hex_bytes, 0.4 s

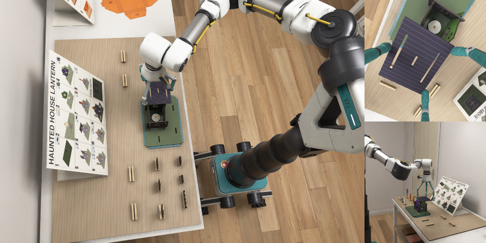R 9 1017 487, 0 100 1, -99 0 -13, 114, tips 0 -74 200, 50 29 200, -51 29 199. Base. Camera 1174, 12 94 33, 99 -12 0

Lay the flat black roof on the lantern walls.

A5D85D86A8008008006E1800800800800800800800800800800800800
